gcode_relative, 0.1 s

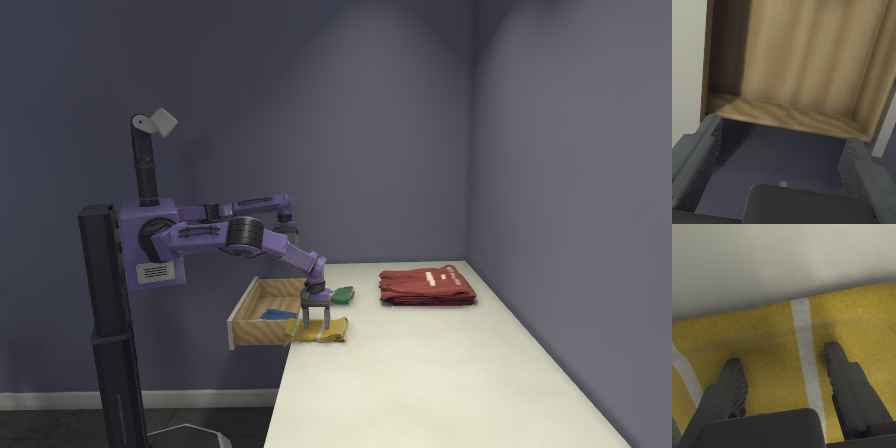R 523 -290 816, 0 -1 -100, 86 -51 1, 60. L 602 310 932, -3 -8 -100, -91 41 0, 89. Base. Camera 59 -1595 1456, 38 90 -21, 92 -39 -3

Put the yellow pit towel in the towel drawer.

T1 G91 G1 X0.0 Y1.1 Z0.1 A0.0 B0.0 C0.0 S60.0
